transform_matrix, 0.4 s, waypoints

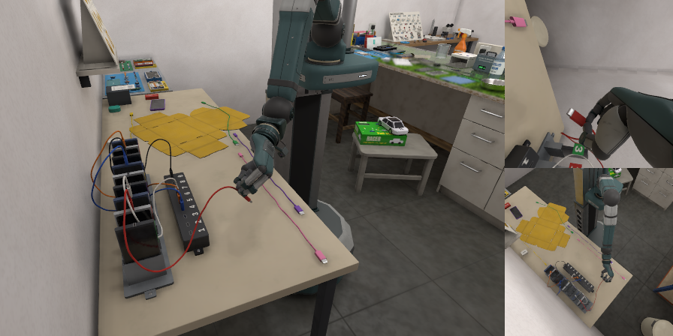R 521 -513 157, 6 -77 -64, 97 -9 21, 0, tips 17 38 107, 19 52 108, 7 44 65. Base. Camera 1051 -694 556, -79 33 -51, 38 92 0
matrix: 0.218 0.974 0.061 0.521 0.632 -0.093 -0.769 -0.513 -0.744 0.206 -0.636 0.157; gripper: 0.000; thumb: 0.017 0.038 0.107; index: 0.019 0.052 0.108; middle: 0.007 0.044 0.065
base: 0.000 0.000 0.000

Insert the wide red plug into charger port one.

matrix: 0.084 0.996 0.026 0.476 0.331 -0.003 -0.944 -0.555 -0.940 0.088 -0.330 0.180; thumb: 0.019 0.053 0.098; index: 0.022 0.038 0.098; middle: 0.007 0.045 0.063
